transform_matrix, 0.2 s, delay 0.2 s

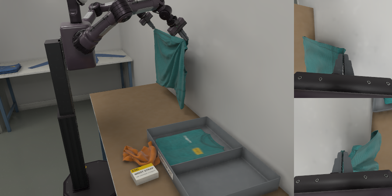R 691 -238 1379, 64 1 -77, -77 -1 -64, 2. L 686 368 1381, 64 1 -77, 77 1 64, 2. Base. Camera 13 -1600 1645, 26 88 -40, 95 -30 -5
right matrix: 0.012 -0.767 0.642 0.691 -1.000 -0.011 0.006 -0.238 0.002 -0.642 -0.767 1.379; gripper: 0.002
left matrix: -0.012 0.766 0.643 0.686 1.000 0.009 0.008 0.368 0.000 0.643 -0.766 1.381; gripper: 0.002
base: 0.000 0.000 0.000

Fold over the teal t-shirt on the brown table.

right matrix: 0.012 -0.751 0.660 0.734 -1.000 -0.007 0.010 -0.237 -0.003 -0.660 -0.751 1.352; gripper: 0.005
left matrix: -0.010 0.749 0.662 0.729 1.000 0.005 0.010 0.368 0.005 0.662 -0.749 1.354
